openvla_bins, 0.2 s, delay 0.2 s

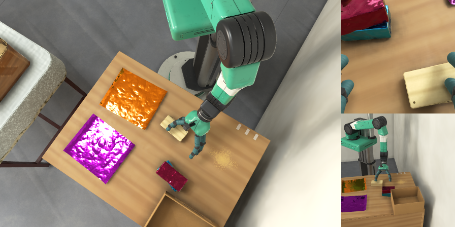R 48 103 954, -46 63 63, -63 -73 28, 121, tips 19 -69 147, 18 68 147, -18 70 146, -18 -69 147. Camera 1022, -1 -21 -98

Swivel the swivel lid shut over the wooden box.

129 126 128 128 128 128 245 128 128 128 128 128 128 128 128 128 128 128 128
